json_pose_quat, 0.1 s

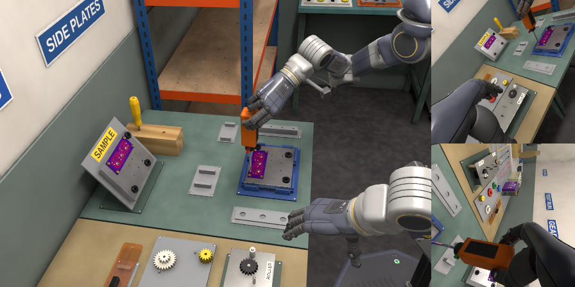R 512 -217 232, 65 -33 -68, 47 88 2, 36, tips 15 22 124, 24 72 125, 6 73 126, -11 43 56, -22 42 51. L 481 220 252, 0 0 -100, -62 78 0, 96, tips 15 12 123, 21 -106 124, 4 -106 125, -13 -107 122, -28 -104 102. Base. Camera 722 635 864, -10 -77 -63, -98 17 -6
{"right": {"position": [0.512, -0.217, 0.232], "rotation": [0.389, 0.225, 0.889, -0.088], "gripper": 0.036, "thumb": [0.015, 0.022, 0.124], "index": [0.024, 0.072, 0.125], "middle": [0.006, 0.073, 0.126], "ring": [-0.011, 0.043, 0.056], "little": [-0.022, 0.042, 0.051]}, "left": {"position": [0.481, 0.220, 0.252], "rotation": [0.000, 0.330, -0.944, 0.001], "gripper": 0.096, "thumb": [0.015, 0.012, 0.123], "index": [0.021, -0.106, 0.124], "middle": [0.004, -0.106, 0.125], "ring": [-0.013, -0.107, 0.122], "little": [-0.028, -0.104, 0.102]}, "base": [0.000, 0.000, 0.000]}

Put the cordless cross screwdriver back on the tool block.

{"right": {"position": [0.512, -0.217, 0.231], "rotation": [0.389, 0.226, 0.889, -0.088], "gripper": 0.020, "thumb": [0.016, 0.053, 0.114], "index": [0.022, 0.057, 0.121], "middle": [0.005, 0.057, 0.121], "ring": [-0.010, 0.043, 0.056], "little": [-0.022, 0.041, 0.051]}, "left": {"position": [0.480, 0.220, 0.252]}}
